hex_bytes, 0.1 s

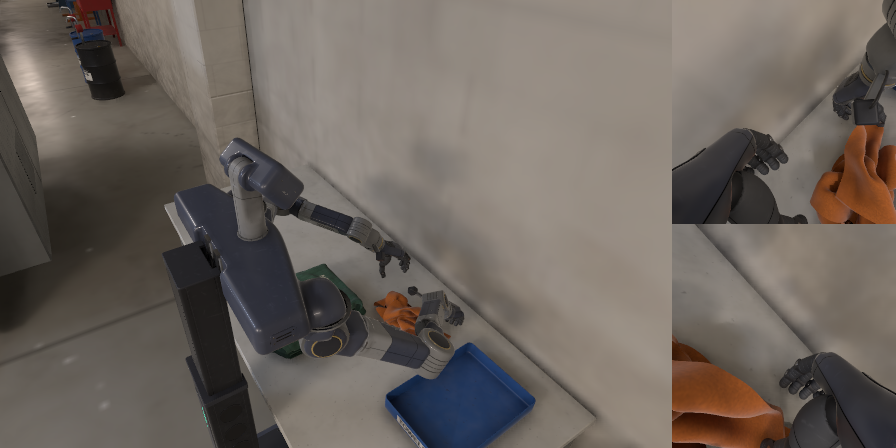R 362 1206 1059, 0 100 0, 70 0 72, 61, tips 15 9 125, 21 85 126, 4 85 125, -13 85 122, -27 88 109. L 193 1053 1169, 6 100 2, -94 7 -32, 61, tips 15 -9 124, 21 -85 125, 5 -85 125, -12 -86 122, -28 -88 109. Base. Camera 1231, 0 59 81, 100 1 0

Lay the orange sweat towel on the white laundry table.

8027FB8068008008006938008228008017E28008007E97FF7FF7CF8007FF7DA8008008008008008008005B8800800800800800800800800800800800800800800800800800800
